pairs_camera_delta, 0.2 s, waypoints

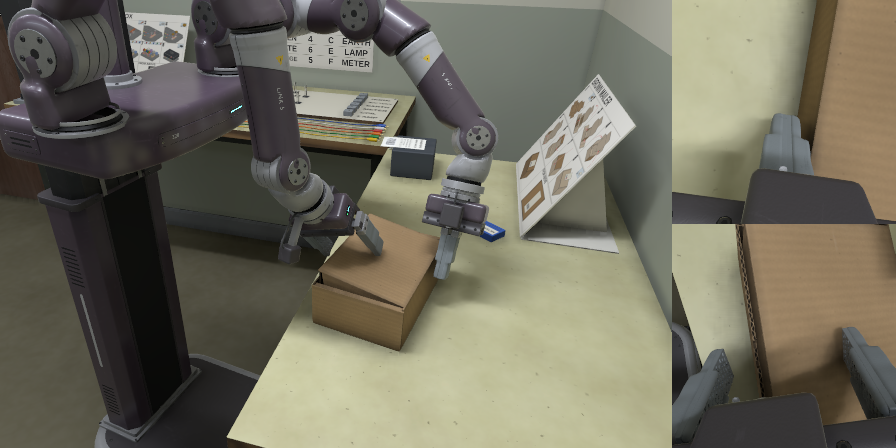R 25 37 864, 45 52 73, 86 -4 -51, 88. L 178 79 852, -21 97 13, -90 -24 38, 0. Base. Camera 549, 1 -87 -49

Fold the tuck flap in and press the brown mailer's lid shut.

R: position x=-3 y=+11 z=+7 rotation rx=+0.2 ry=-0.2 rz=+0.4 grip=-1 | L: position x=+0 y=+0 z=+0 rotation rx=+0.0 ry=-0.8 rz=-0.1 | base forward=-1 left=-1 turn_left=+0.0
